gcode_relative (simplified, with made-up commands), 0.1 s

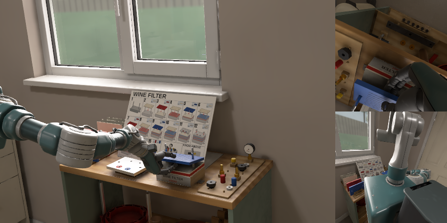R 604 -301 92, 98 11 -17, -16 -5 -99, 14, tips 15 31 125, 24 62 126, 7 59 124, -10 42 58, -22 41 53. Base. Camera -225 -1524 701, 54 80 -27, 82 -57 -7

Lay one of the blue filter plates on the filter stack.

G91 G1 X-6.4 Y-2.7 Z-1.2 A0.0 B0.0 C0.0 S16.7
M100 (middle) -0.5 0.8 0.9
M100 (ring) 0.0 1.2 -0.1
M100 (little) -1.1 0.4 -0.4
